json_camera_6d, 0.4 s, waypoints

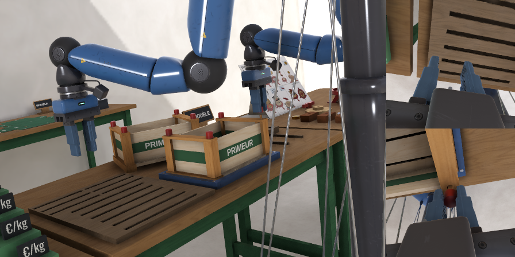R 211 -65 1375, 13 97 19, 67 -23 70, 19. L -259 47 1028, 13 97 19, 67 -23 71, 34. Base. Camera 383, -13 -97 -19
{"right": {"position": [0.211, -0.065, 1.375], "rotation": [-0.728, -0.037, 0.685, 0.673, -0.230, 0.703], "gripper": 0.019}, "left": {"position": [-0.259, 0.047, 1.028], "rotation": [-0.730, -0.037, 0.682, 0.671, -0.226, 0.706], "gripper": 0.034}, "base": [0.000, 0.000, 0.000]}

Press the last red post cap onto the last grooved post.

{"right": {"position": [0.212, -0.058, 1.376], "rotation": [-0.728, -0.037, 0.684, 0.673, -0.230, 0.703], "gripper": 0.000}, "left": {"position": [-0.259, 0.047, 1.028], "rotation": [-0.730, -0.039, 0.682, 0.671, -0.226, 0.706], "gripper": 0.034}, "base": [0.000, 0.000, 0.000]}
